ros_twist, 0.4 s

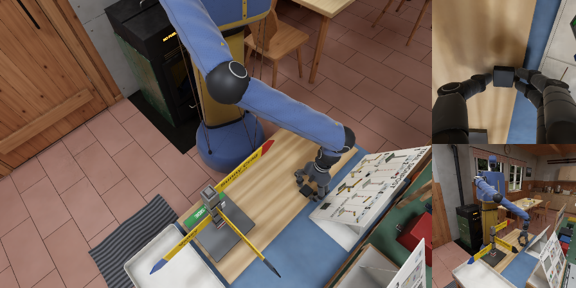R 800 116 794, 6 -15 -99, 91 42 -1, 48, tips 0 -35 176, 15 35 178, -15 35 178. Base. Camera 1137 -293 1922, -52 8 -85, 30 95 -10

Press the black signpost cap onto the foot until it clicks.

twist: {linear: {x: 0.000, y: 0.000, z: -0.001}, angular: {x: 0.00, y: 0.00, z: 0.00}}
gripper: {position: 0.040}
thumb: {thumb_x: 0.000, thumb_y: 0.022, thumb_z: 0.000}
index: {index_x: 0.000, index_y: -0.018, index_z: -0.001}
middle: {middle_x: 0.000, middle_y: -0.017, middle_z: -0.002}
cmd_vel: {linear: {x: 0.000, y: 0.000}, angular: {z: 0.000}}
